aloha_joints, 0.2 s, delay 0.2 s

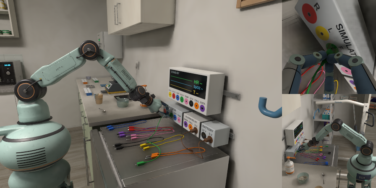R joints 104 54 88 132 20 -75, -174 -749 86, -2 -79 -61, -87 -28 40, 4, tips 0 -14 146, 3 2 141, -11 7 146. Torso joints 281. Base. Camera -1095 -196 483, 90 -36 -24, -38 -93 0
[1.818, 0.936, 1.543, 2.302, 0.343, -1.318, 0.03, 0.000, -0.014, 0.146, 0.003, 0.002, 0.141, -0.011, 0.007, 0.146, 0.281, 0.000, 0.000, 0.000]

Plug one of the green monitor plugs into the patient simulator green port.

[1.812, 0.938, 1.537, 2.307, 0.339, -1.318, 0.00, 0.000, -0.005, 0.142, 0.001, 0.001, 0.140, -0.002, -0.003, 0.140, 0.281, 0.000, 0.000, 0.000]
